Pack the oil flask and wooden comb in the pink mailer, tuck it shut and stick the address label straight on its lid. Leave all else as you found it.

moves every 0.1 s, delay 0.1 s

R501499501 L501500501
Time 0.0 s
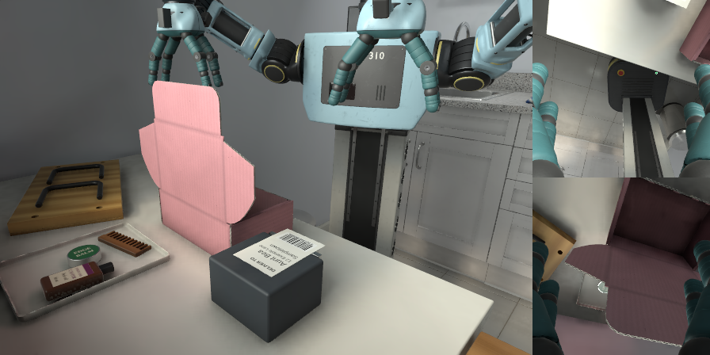C519 R461512433500600500589500454112t519434631i519566631m481566631r481434631e454470509 L542514379500600500411500546112t519566631i519434631m481434631r481566631e614472402

R501497501 L501497501
R501490501e500491498 L501491501e499492500
R501481501e500482498 L501481501e499483500
R501472501e501474498 L501472501e498475500
R501468501e501472498 L501468501e498473500
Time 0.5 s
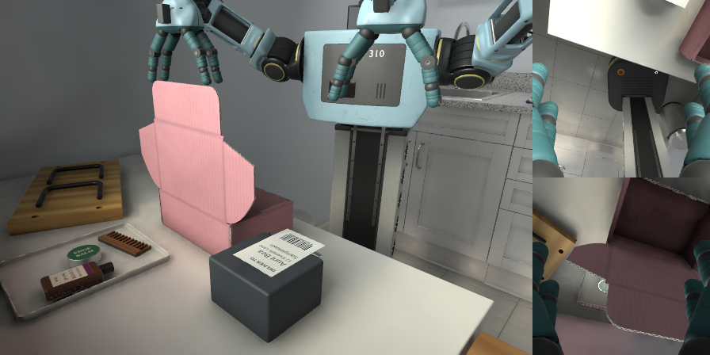C519 R461508433500600500589500454112t519434631i519566631m481566631r481434631e454465509 L541510379500600500411500546112t519566631i519434631m481434631r481566631e614467402

R501469501e501472498 L501469501e498472500
R501470500e501472498 L501471501e498472500
R501473500e501473498 L501473500e499473500
R501474501e500474498 L501474500e499474500
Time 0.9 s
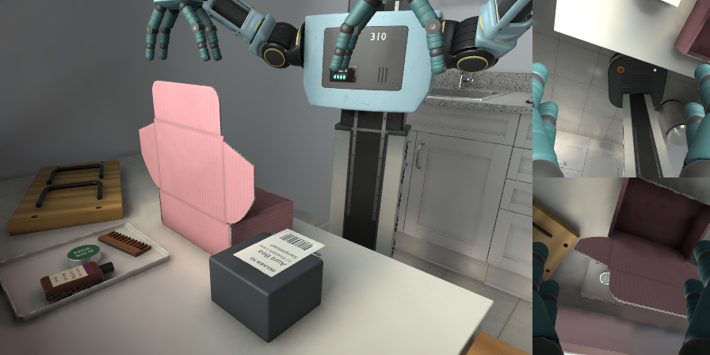C519 R461498433500600500589500454112t519434631i519566631m481566631r481434631e454456508 L541500380500600500411500546112t519566631i519434631m481434631r481566631e613457403

R502478501e499475499 L501478501e500476499
R502486501e499482499 L501486501e500483498
hold
hold
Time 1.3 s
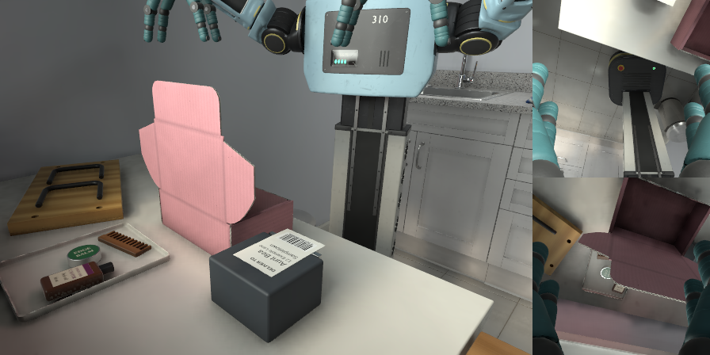C519 R461491433500600500589500454112t519434631i519566631m481566631r481434631e454449509 L541493380500600500411500546112t519566631i519434631m481434631r481566631e614451402

hold
hold
hold
hold
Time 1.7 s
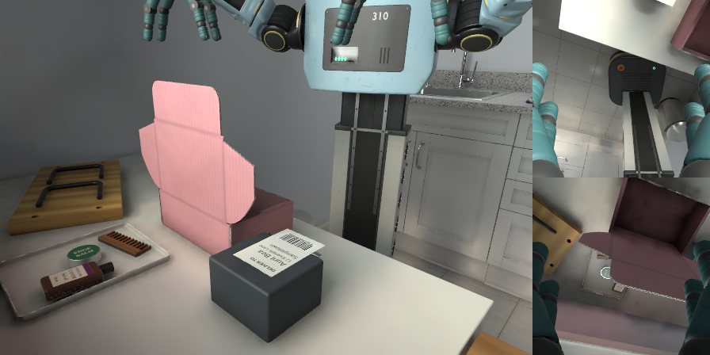C519 R461491433500600500589500454112t519434631i519566631m481566631r481434631e454449509 L541493379500600500411500546112t519566631i519434631m481434631r481566631e614451402

B499498505
B498493515
B497487528
B496480540
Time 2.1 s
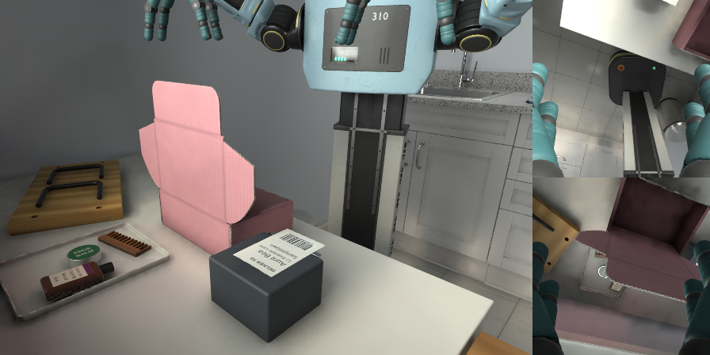C519 R462491430500600500590500457112t519434631i519566631m481566631r481434631e452449506 L545493380500600500410500543112t519566631i519434631m481434631r481566631e616451406

B494475551
B493470560
L500499502 B493467568
B493464575
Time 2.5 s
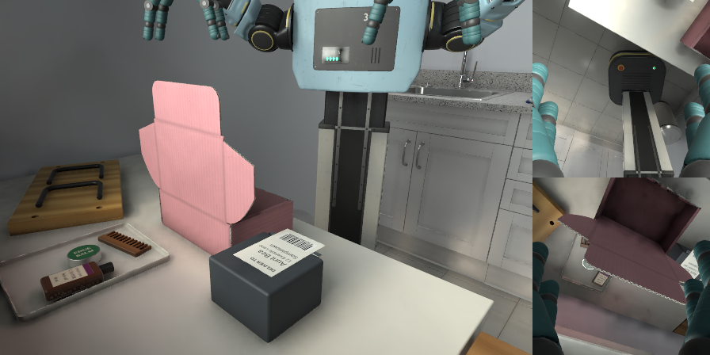C519 R466491421500600500596500473112t519434631i519566631m481566631r481434631e444449493 L556493385500600500404500527112t519566631i519434631m481434631r481566631e622451422

B493462579
B492461581
B492461581
B492462579
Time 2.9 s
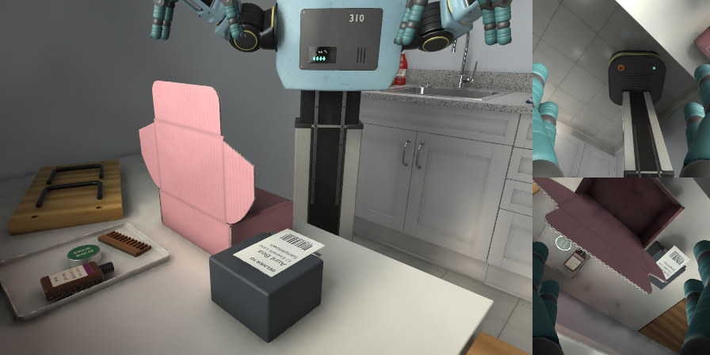C519 R475491408500600500600500496112t519434631i519566631m481566631r481434631e437449474 L571493394500600500400500505112t519566631i519434631m481434631r481566631e627451445

B493464574
B494467567
B494471559
B495476549
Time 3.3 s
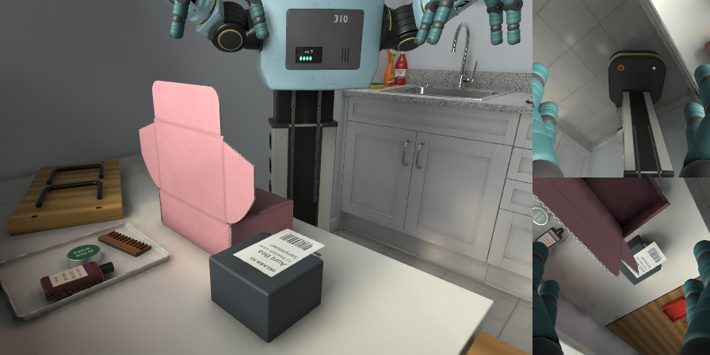C519 R484491399500600500599500515112t519434631i519566631m481566631r481434631e434449456 L581493404500600500401500485112t519566631i519434631m481434631r481566631e626451465

B495482538
B497488526
B498494513
hold
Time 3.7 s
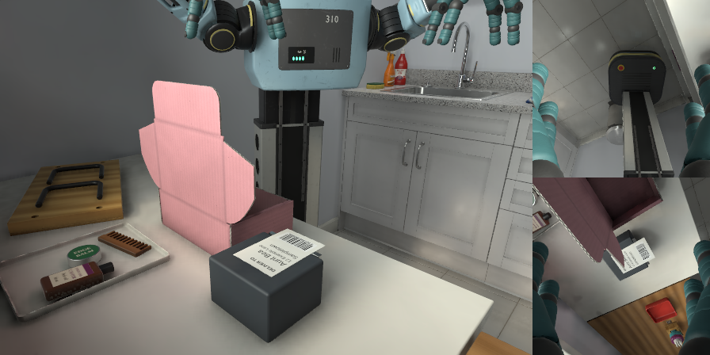C519 R489491397500600500597500523112t519434631i519566631m481566631r481434631e434449448 L585493409500600500403500477112t519566631i519434631m481434631r481566631e625451474

hold
hold
hold
hold
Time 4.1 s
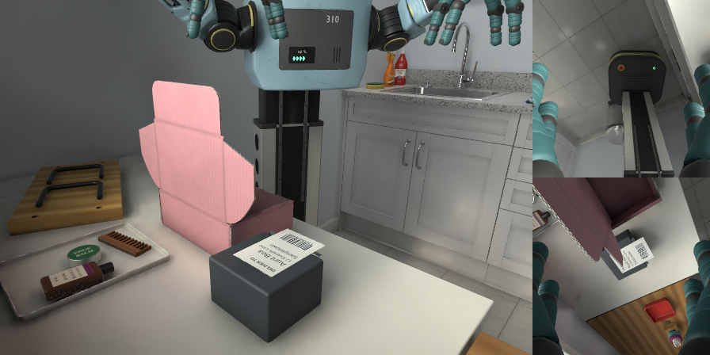C519 R489491396500600500597500523112t519434631i519566631m481566631r481434631e434449449 L585493409500600500403500477112t519566631i519434631m481434631r481566631e625451474

hold
hold
hold
hold
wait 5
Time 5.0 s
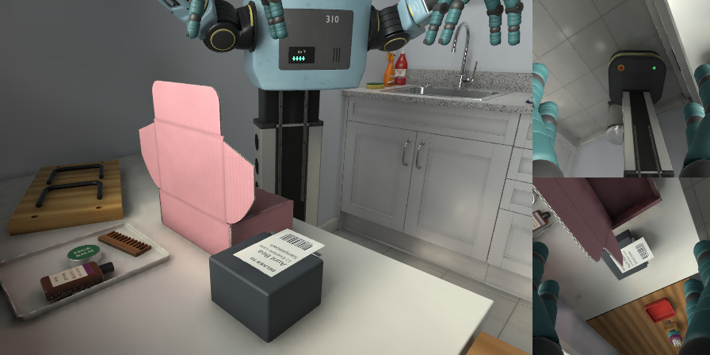C519 R489491397500600500597500523112t519434631i519566631m481566631r481434631e434449449 L585493409500600500403500477112t519566631i519434631m481434631r481566631e625451474

R494500501500494500500t500508500i500492500m500492500r500508500 L501500502500498500500t500492500i500508500m500508500r500492500
R485501501500487500500t500512500i500488500m500488500r500512500 L503500503500496500500t500488500i500512500m500512500r500488500
R469502501500473500500t500511500i500489500m500489500r500511500 L505501504500492500500t500489500i500512500m500512500r500488500
R455503501500460500500t500511499i500490499m500490499r500510499 L508502506500488500500t500489500i500511500m500511500r500489500
R442504501500449500500t500511499i500489499m500489499r500511499 L511503507500483500500t500489500i500511500m500511500r500489500
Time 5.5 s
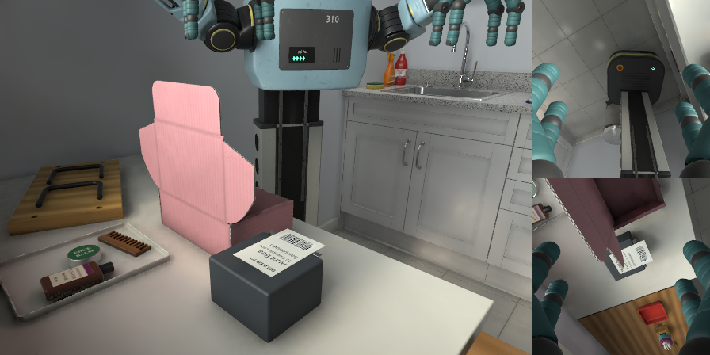C519 R485491396500600500593500536094t519445631i519556632m481556632r481444632e431451450 L586494409500600500404500473095t519555631i519444631m481444631r481556631e625451474

R434505501500442500500t500511494i500489497m500489497r500511497 L513504509500479500500t500489500i500511500m500511500r500489500
R431505501499439501500t500514486i500488489m500488489r500512489e470528520 L515505509500477500500t500489500i500511500m500511500r500489500
R431506501499438501500t500516484i500483483m500483483r500517483e474526520 L516505510500476500500t500489500i500511500m500511500r500489500
R433508501499438501500t500510497i500487498m500487498r500513498 L517504510500475500500t500489500i500511500m500511500r500489500
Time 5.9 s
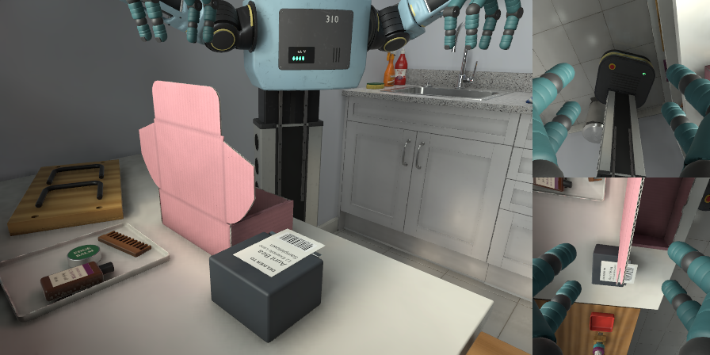C519 R461493397501600500546500589061t519463622i519540626m481540626r481460626e418463458 L591495412500600500414500449066t519540631i519458631m481458631r481542631e630451478

R436510501500437501500t500499499i500497494m500497494r500503494 L517504510500475500500t500490500i500511500m500511500r500489500
R443516501500437501500t500502496i500497494m500497494r500503494 L517505510500475500500t500495500i500505500m500505500r500495500
R450522501500437502500t500502494i500500494m500500494r500500494 L516505510500475500500t500496500i500505500m500505500r500495500
R461531501499438502500i500498496m500498496r500502496 L517505510500475500500t500496499i500506499m500506499r500494499
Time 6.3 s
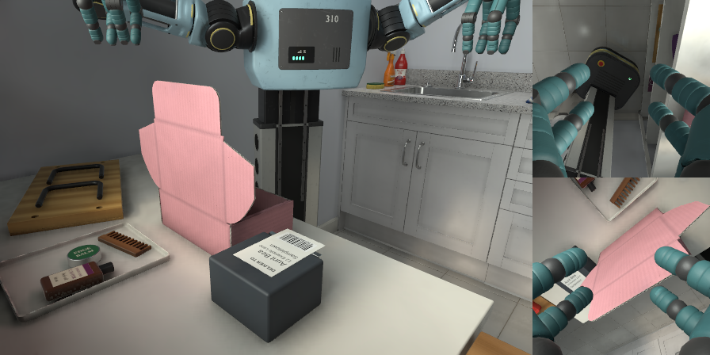C519 R440498397502600500474500597046t519469616i519531617m481531617r481469617e412472463 L596497415500600500433500426046t519530631i519468632m481468632r481532632e634451482

R469537502499438501500t500509496i500486494m500486494r500514494 L517505510500475500500t500488497i500517496m500517496r500483496
R480545502499438501500t500500499i500499499m500499499r500501499 L517505510500475500500t500500499i500502500m500502500r500498500e507499512
R489552502499438501500i500501499m500501499r500499499 L516505510500475500500t500503501
R498560503499437501500t500496501r500495500 L516504510500475500500
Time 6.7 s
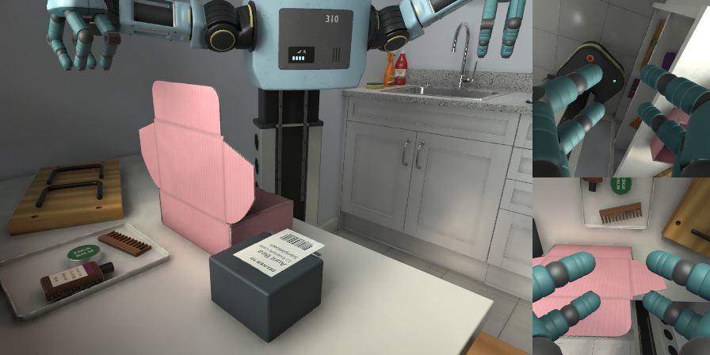C519 R430511397501600500416500555035t519474612i519525613m481525613r481475613e409480468 L602499418500600500457500410031t519524630i519477630m481477630r481523630e637451486

R503564503500437500500i500502499m500502499 L516505510500475500500
R507567503500437500500 L517505510500475500500
R508568503500438500500 L517505510500475500500
R509569503499441499500 L517505510501475500500
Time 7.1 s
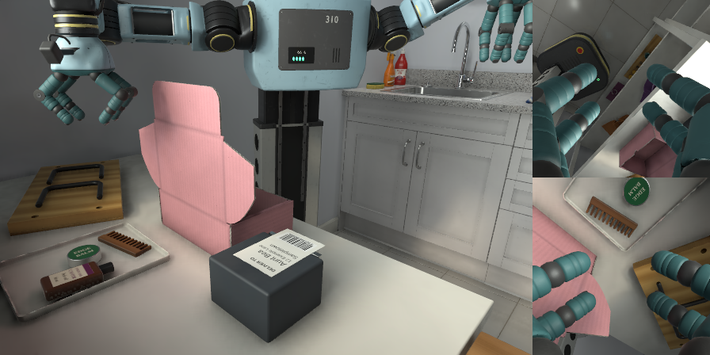C519 R430533397500600501401500484041t519471613i519529613m481529613r481471613e408485470 L607500420500600499486499401039t519528631i519473631m481473631r481528631e640452491

R509569504499444499500 L516504510501476500500
R508568505499453499500 L514504509500479500500
R506564506499463500500 L511503508500483499500
R505551505499475500500 L508502506500487500500
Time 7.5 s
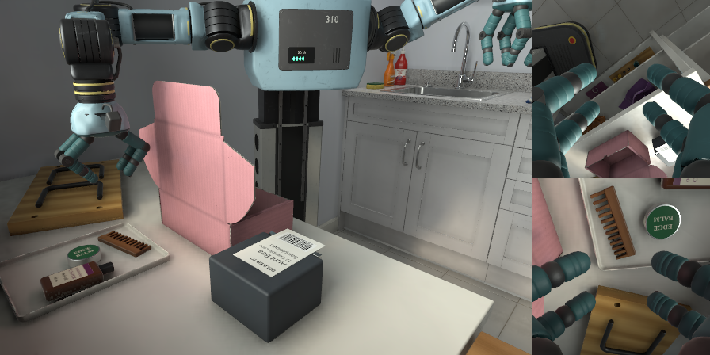C519 R433557398500600501429500429041t519471613i519528613m481528613r481471613e409486469 L612502423500600500513500401039t519528631i519472631m481472631r481528631e643453494

R504537504499483499500 L506501504500492500500e500497503
R502520503 L503501502500496500500e499497501
R501509502 L502500502
hold
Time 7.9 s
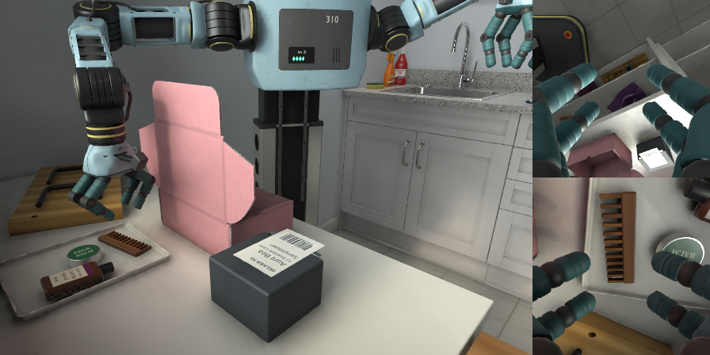C519 R434569399500600501444501417041t519471613i519528613m481528613r481471613e409486467 L614503424500600500523500403039t519528631i519472631m481472631r481528631e643453495

hold
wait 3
R501498501
R501498502 L501500502
hold
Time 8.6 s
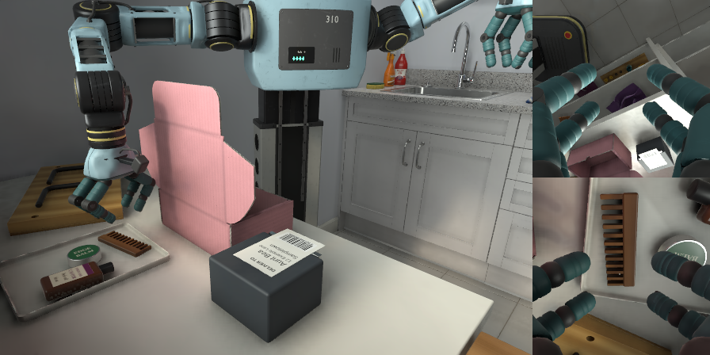C519 R434569399501600500445500417041t519471613i519528613m481528613r481471613e409486467 L614503424500600500523500403039t519528631i519472631m481472631r481528631e643453495

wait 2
L500499502
hold
R500500501i500499500m500499500r500501500
R498505502t500504499i500494498m500494498r500506498
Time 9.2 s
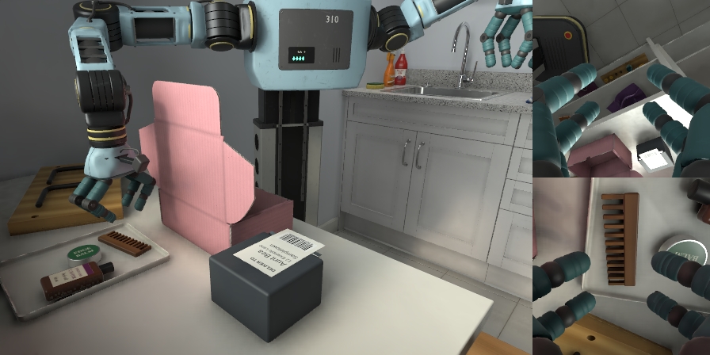C519 R434569399501600500445500417041t519471613i519528613m481528613r481471613e409486467 L614503424500600500523500403039t519528631i519472631m481472631r481528631e643453496

R496512504500500501500t500501500i500499500m500499500r500501500
R493522505t500505498i500493497m500493497r500507497
R492528506t500499499i500502500m500502500r500499499
R493529505e503506494 Le500500500
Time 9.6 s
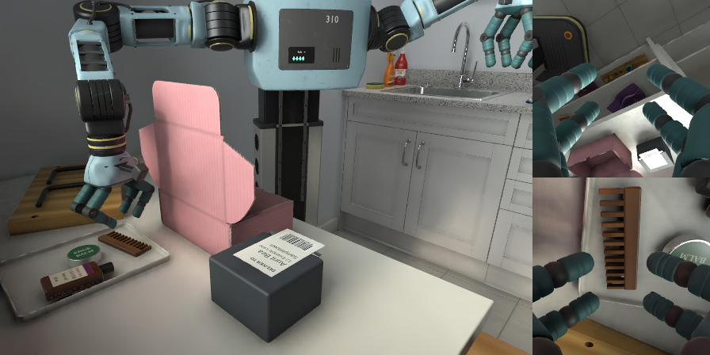C519 R432576400500600500445500417033t519475612i519524611m481524611r481476611e410487466 L614503424500600500523500403039t519528631i519472631m481472631r481528631e643453496

R496526504
R499521503
R500516501
R500509501 L501500501
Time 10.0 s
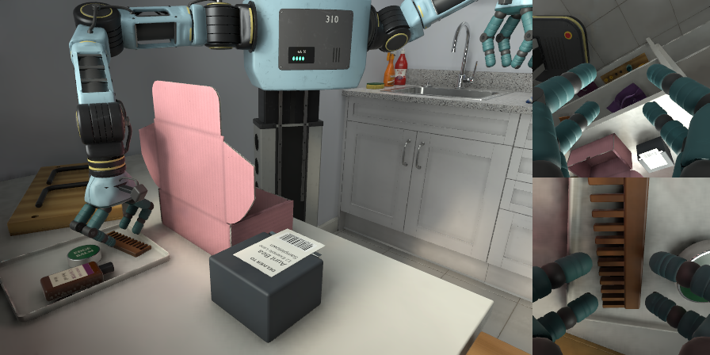C519 R431584401500600500445500417038t519473612i519527612m481527612r481473611e411489463 L614503424500600500523500403039t519528631i519472631m481472631r481528631e643453496

R500504501
hold
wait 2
R501500501
R501501501
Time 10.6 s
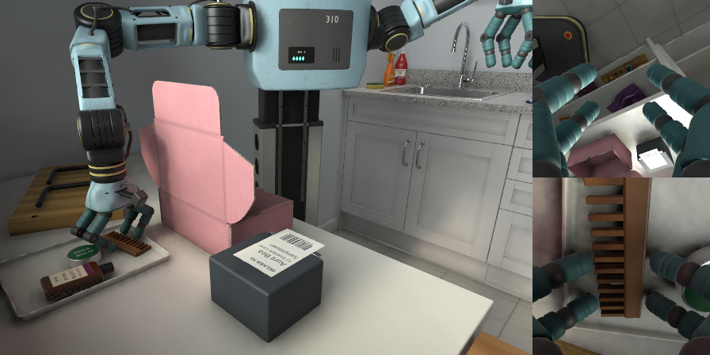C519 R431585401500600500445500417038t519473612i519527612m481527612r481473611e411489463 L614503424500600500523500403039t519528631i519472631m481472631r481528631e643453496

R501502501
R500502501
hold
hold
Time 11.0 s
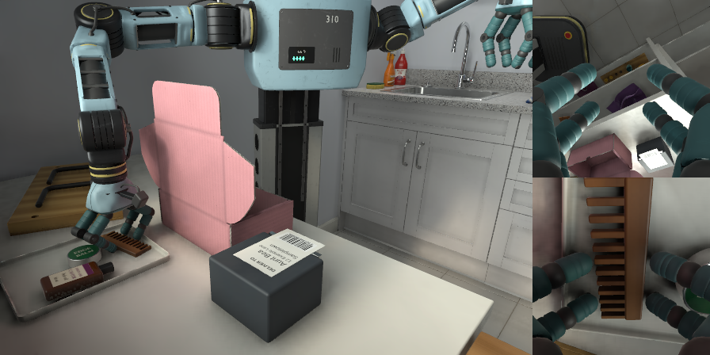C519 R431585401500600500445500417038t519473612i519527612m481527612r481473611e411489463 L614503424500600500523500403039t519528631i519472631m481472631r481528631e643453496

hold
Rt500503498i500497498m500497498r500503498
hold
Rt500503498i500497498m500497498
Rt500503499i500496499m500497499r500503499
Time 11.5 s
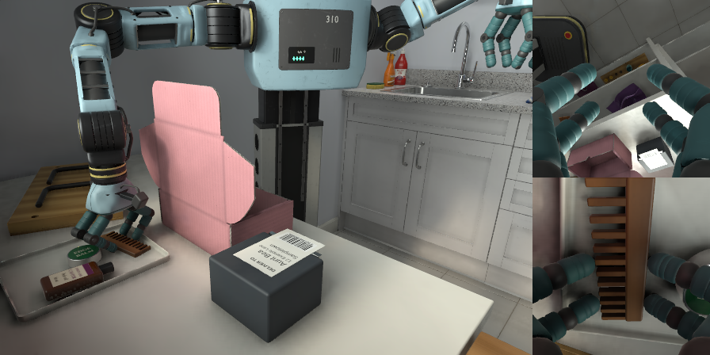C519 R431586401500600500445500417034t519475610i519525610m481525610r481475610e411489462 L614503424500600500523500403039t519528631i519472631m481472631r481528631e643453495

Rt500501499i500498499m500498499r500501499
Rt500502499i500496498m500496498r500504498
R500499501
R500494501
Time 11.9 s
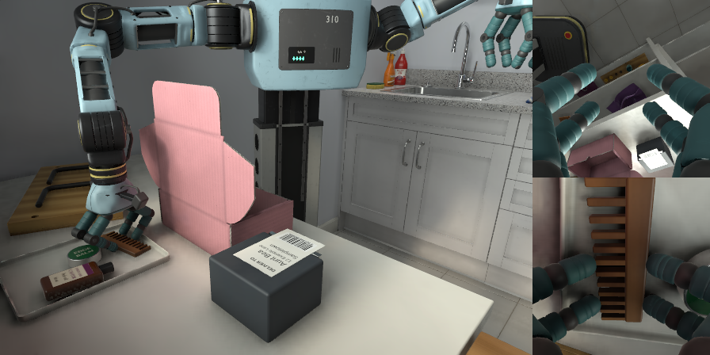C519 R431586401500600500445500417032t519476609i519524609m481524609r481476609e411489462 L614503424500600500523500403039t519528631i519472631m481472631r481528631e643453496

R500486501i500497499m500497499
R500472500
R500459500500501500500t500503499i500496499m500496499r500504499
R499445500500505500500t500503499
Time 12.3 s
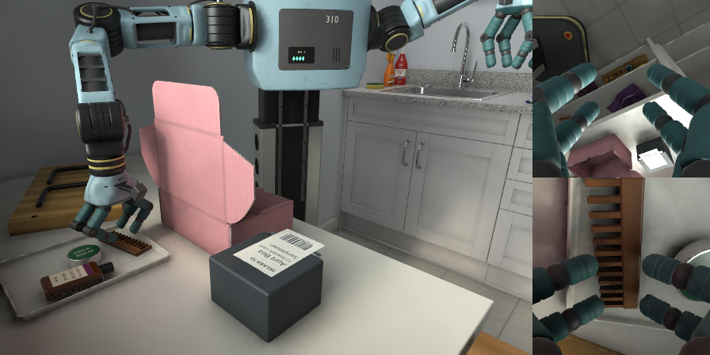C519 R431580401500600500445500417028t519477609i519521608m481522608r481479608e410488464 L614503424500600500523500403039t519528631i519472631m481472631r481528631e643453496

R500436499500508500500t500504501i500496501m500496501r500504501
R500450499500508500500t500504501i500496501m500496501r500504501
Rt500504501i500496501m500496501
Rt500505500i500496501m500496501r500504501
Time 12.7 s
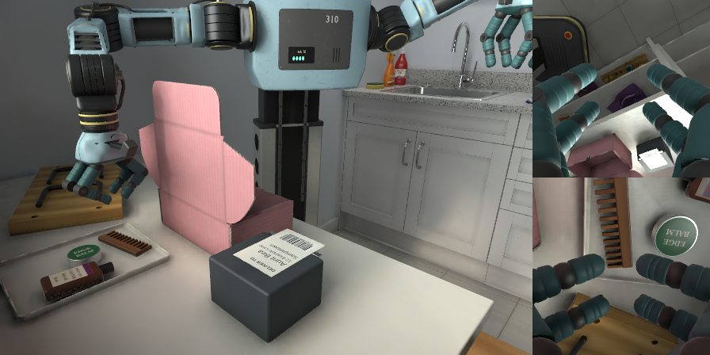C519 R431562401500600499438500421017t519483609i519516609m481517609r481484608e408487471 L614503425500600500523500403039t519528631i519472631m481472631r481528631e643453496

Rt500505500i500495500m500495500r500504500
R500499501500500500500t500505500i500495500m500495500r500505500
Rt500505500i500495500m500495500r500505500
Rt500505500i500495500m500495500r500505500
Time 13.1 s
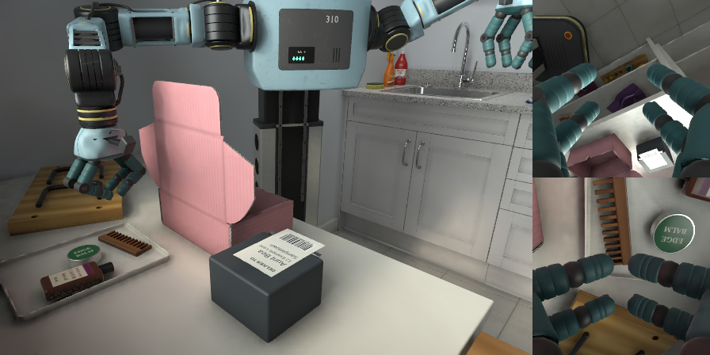C519 R431561401500600500438500422006t519489609i519511609m481511609r481489609e408487471 L614503424500600500523500403039t519528631i519472631m481472631r481528631e643453496

Rt500505500i500495500m500495500r500505500
R501502501t500489500i500511500m500510500r500490500
R501507501500499500500t500480503i500519503m500519503r500481503
R501513502500498500500
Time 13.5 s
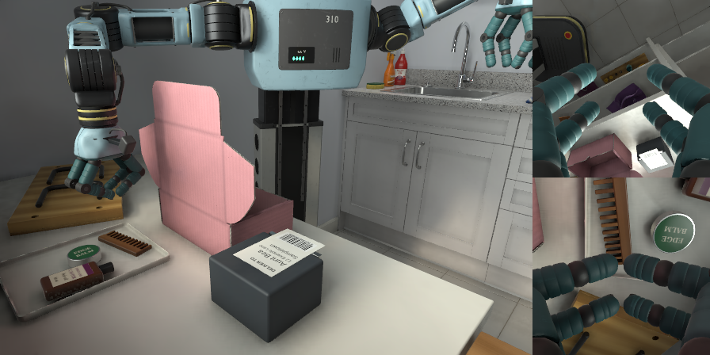C519 R431562401500600500438500422018t519482610i519517610m481516610r481484610e408487471 L614503424500600500523500403039t519528631i519472631m481472631r481528631e643453496

R500518503500497500500
R500521503500497500500
R500522503500497500500
R501522502500497500500
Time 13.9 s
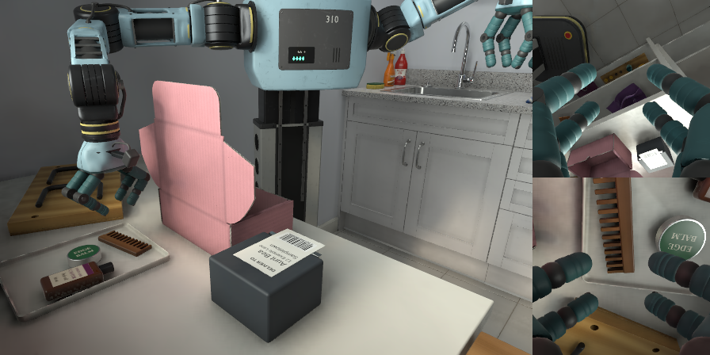C519 R431569401500600500441500419038t519472612i519527612m481527612r481473612e408487469 L614503424500600500523500403039t519528631i519472631m481472631r481528631e643453496

R501522503500497500500
R501522502
R501521502499498500500
R501521502499498500500
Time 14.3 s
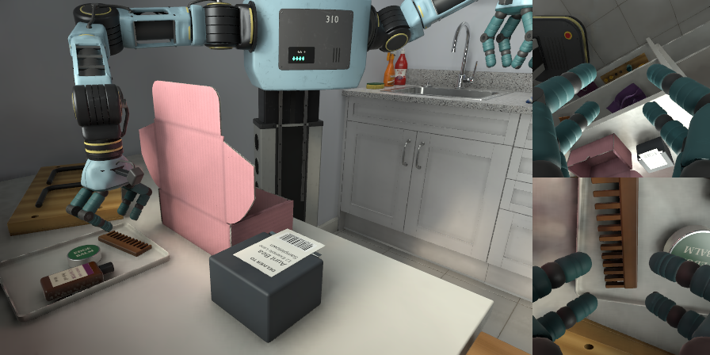C519 R431577401500600500443500418038t519472612i519527612m481527612r481473612e409488467 L614503424500600500523500403039t519528631i519472631m481472631r481528631e643453496

R500520502
R500518502
R500516501
R501513501
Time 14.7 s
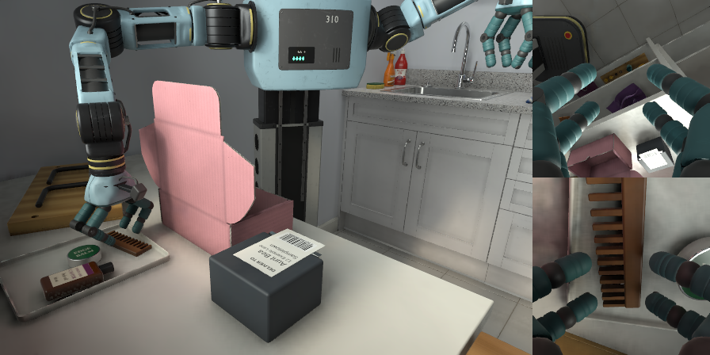C519 R431584402500600500444500417038t519472612i519527612m481527612r481473612e410489464 L614503424500600500523500403039t519528631i519472631m481472631r481528631e643453496

R500508501
hold
R500501502
hold
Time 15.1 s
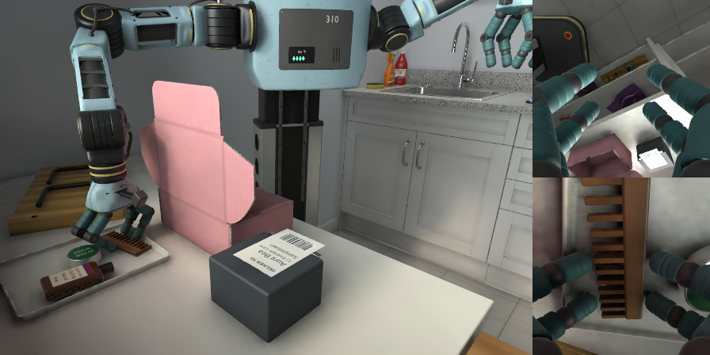C519 R431585402500600500444500417038t519473612i519527612m481527612r481473612e411489463 L614503424500600500523500403039t519528631i519472631m481472631r481528631e643453496

hold
Rt500503498i500498498m500498498r500503498
hold
R500500501t500503498i500498498m500497498
Rt500503499i500497499m500497499r500503499
Rt500499500i500501500m500501500r500503499
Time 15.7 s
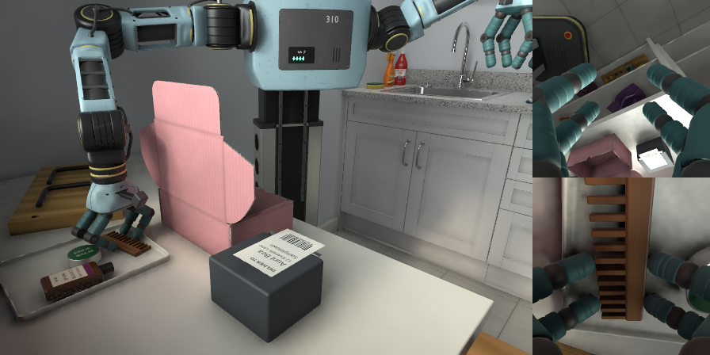C519 R431586402500600500444500417034t519475610i519525610m481525610r481475610e411489463 L614503424500600500523500403039t519528631i519472631m481472631r481528631e643453496

Rt500501499i500498499m500498499r500502499
R500500501t500502499i500495498m500495498r500504498
Ri500495498
R500501501t500503499i500495498m500495498r500504498
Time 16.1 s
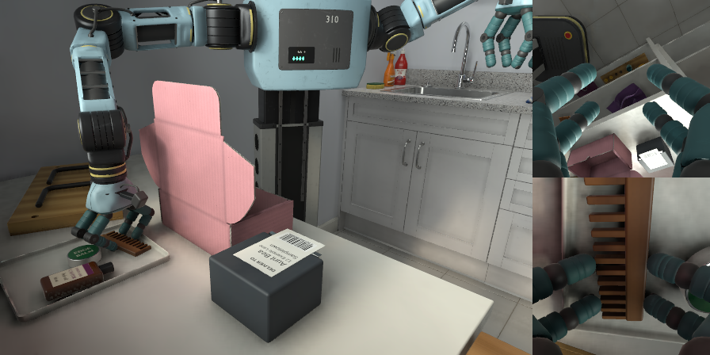C519 R431586402500600500444500417032t519476609i519524609m481524610r481476609e411489463 L614503424500600500523500403039t519528631i519472631m481472631r481528631e643453496

Ri500496498
hold
hold
Rt500502499
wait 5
R500497501
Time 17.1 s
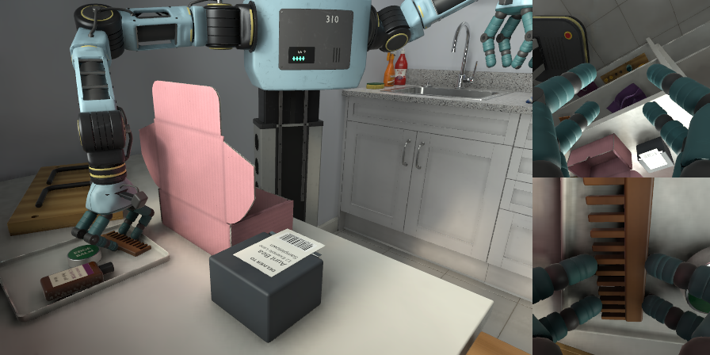C519 R431586402500600500444500417031t519477609i519524609m481524609r481477609e411489463 L614503424500600500523500403039t519528631i519472631m481472631r481528631e643453496

R500495501
R501492501
R501490501t500503499i500496498m500496498r500504499
R501487501
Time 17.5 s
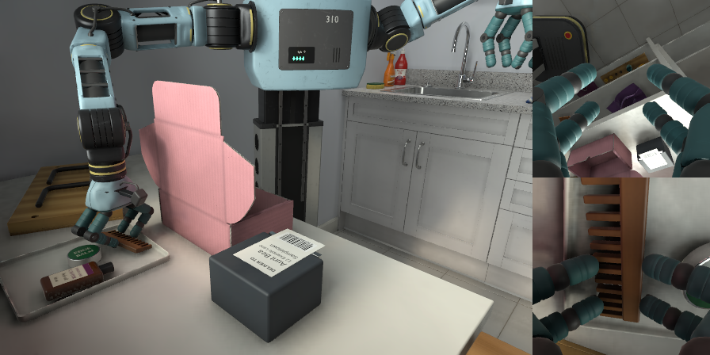C519 R431584402500600500444500417027t519478608i519521608m481522608r481478609e410489464 L614503424500600500523500403039t519528631i519472631m481472631r481528631e643453496

R500485501r500504498
R500484501
R500485501
hold
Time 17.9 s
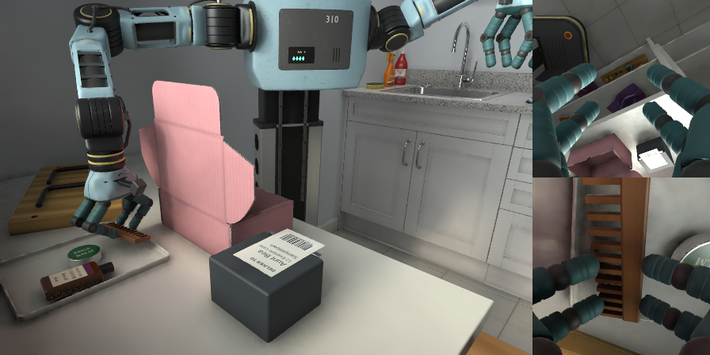C519 R431579402500600500444500417027t519478608i519521608m481521608r481478609e409488467 L614503424500600500523500403039t519528631i519472631m481472631r481528631e643453496

hold
R501498501
hold
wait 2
R500490501
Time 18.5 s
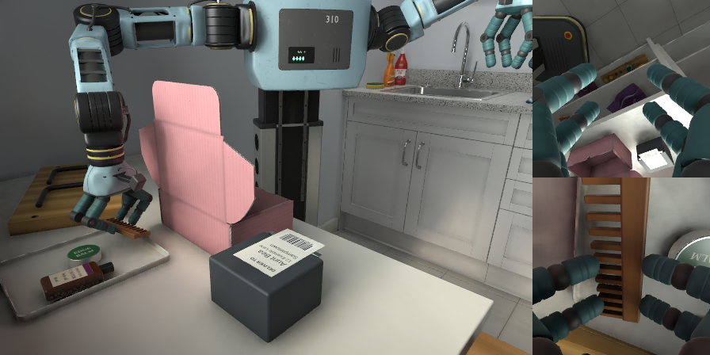C519 R431578402500600500444500417027t519478608i519521608m481521608r481478609e409488467 L614503424500600500523500403039t519528631i519472631m481472631r481528631e643453496

R500479500
R499460499500503500500
R499445499500507500500
R499431499500512500500
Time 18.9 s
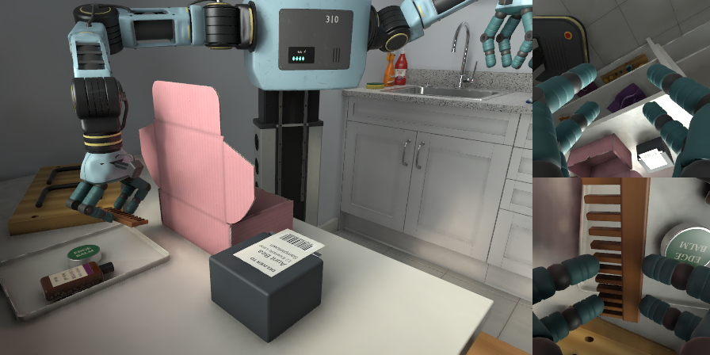C519 R431567401500600500442500419027t519478608i519521608m481521608r481478609e408487471 L614503424500600500523500403039t519528631i519472631m481472631r481528631e643453496

R500424499501516500500
R500420498501519500500
R500419498501520500500
R501419499501521500500
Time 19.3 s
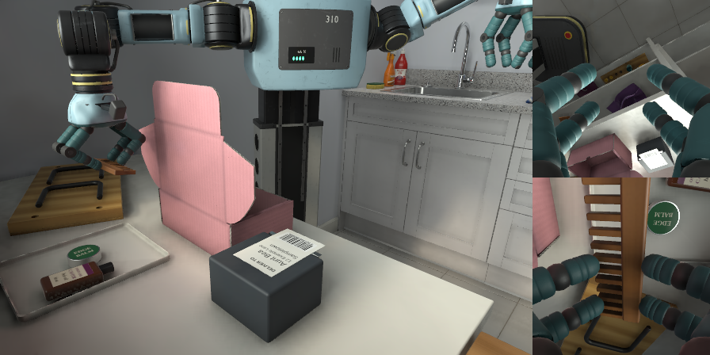C519 R430541400500600499427500432027t519478608i519521608m481521608r481478609e407486474 L614503424500600500523500403039t519528631i519472631m481472631r481528631e643453495

R503419500501522500500i500498500m500498500r500504497
R511421504501525500500
R521424509501528500500
R536434516501533500500
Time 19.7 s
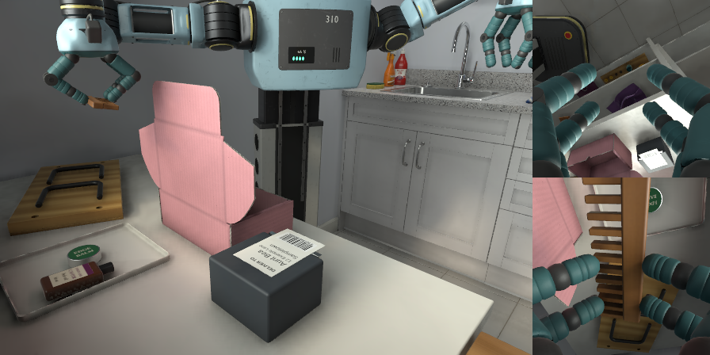C519 R433515401501600500411500455027t519478608i519522609m481522609r481479608e408483470 L614503424500600500523500403039t519528631i519472631m481472631r481528631e643453495

R549445522501536500500e509484481
R561461528501537500500e509484483
R568475532501537500500e510484483
R572488535501536500500e511485482
